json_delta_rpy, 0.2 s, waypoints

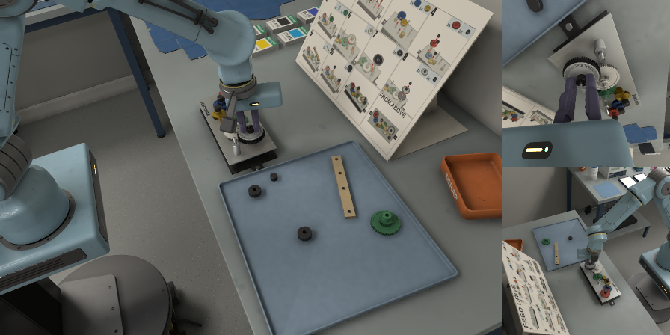R 543 -93 75, 1 0 -100, -94 34 -1, 15. Base. Camera 396 -674 589, 16 67 -73, 92 -36 -12

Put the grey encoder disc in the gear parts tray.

{"arm": {"position": {"x": 0.0, "y": -1.0, "z": 21.0}, "rotation": {"roll": 0.0, "pitch": -0.1, "yaw": 0.0}, "grip": 0.12}, "base": {"forward": -0.1, "left": 0.0, "turn_left": 0.0}}
